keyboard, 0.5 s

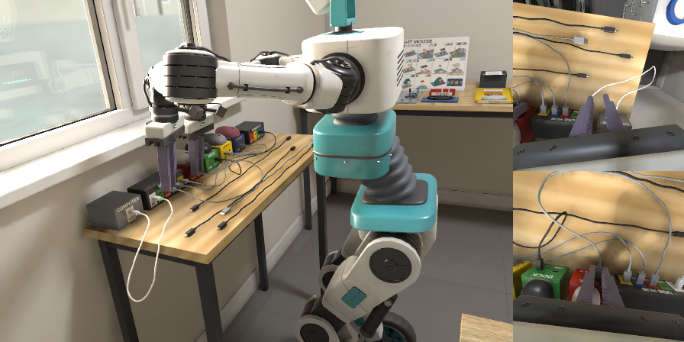R -221 429 1179, -11 99 5, -45 0 -89, 15. L -256 377 955, -12 99 2, -21 -1 -98, 22. Base. Camera 471, -3 36 93, 100 9 0

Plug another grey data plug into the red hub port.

R> d1 r3 z15 L> d1 w1 q1
